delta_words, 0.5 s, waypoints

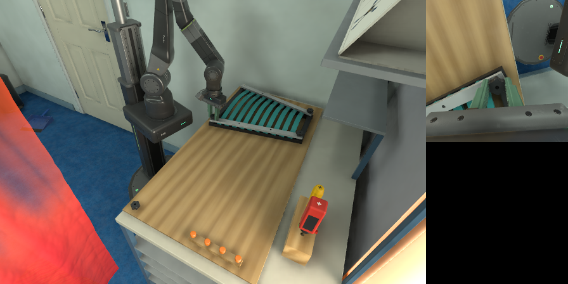R 9 684 944, 0 100 0, -77 0 64, 28. Base. Camera 745, 1 67 74, 100 -1 0

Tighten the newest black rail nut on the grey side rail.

R right 1 up 1 away 1 cw 67 close 28 B500500500
